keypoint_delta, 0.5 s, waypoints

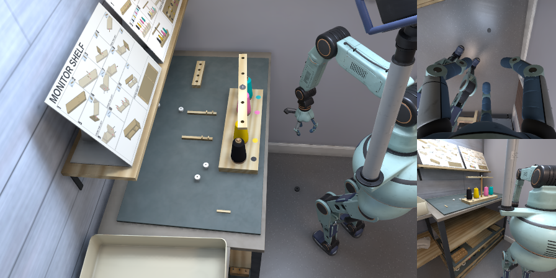R 385 1487 1185, 7 99 -12, 74 3 67, 60, tips 0 -38 147, 32 19 147, -33 19 146. Base. Camera 2053, -6 79 61, 100 8 0

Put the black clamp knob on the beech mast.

R497677498499499494505499500t500500500i501500499m500500500 B500500500
